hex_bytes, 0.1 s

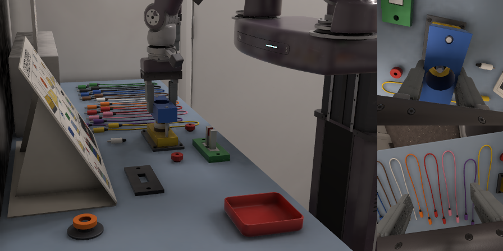R -56 205 1492, 0 100 0, 33 0 -94, 94. L -64 322 1204, 0 100 0, -96 0 -28, 48. Base. Camera 1264, 0 29 96, 100 -1 0

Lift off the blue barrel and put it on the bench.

8008008008008008000008057F975C8008008008E5800800800
